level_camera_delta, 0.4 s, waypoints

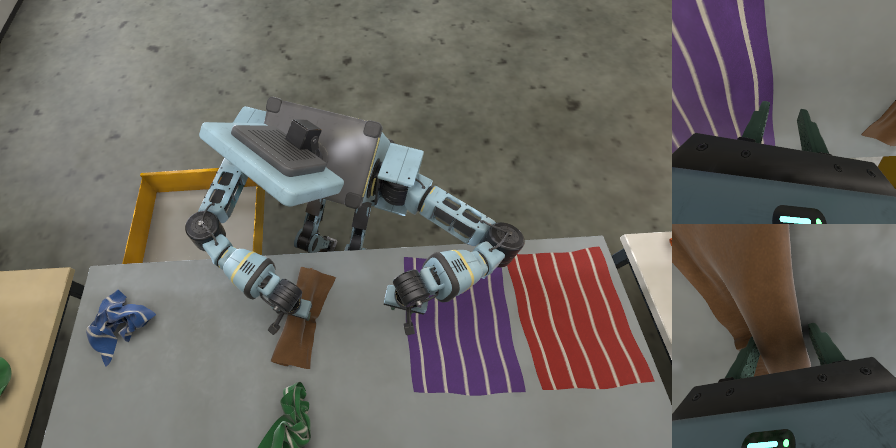R -187 1185 276, 0 100 0, -96 0 28, 66. L 139 1092 266, 1 100 1, -97 0 26, 40. Base. Camera 2000, -4 89 45, 100 5 0

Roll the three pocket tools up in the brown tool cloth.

R497500501500500500496 L500500500500500499500 B500500500
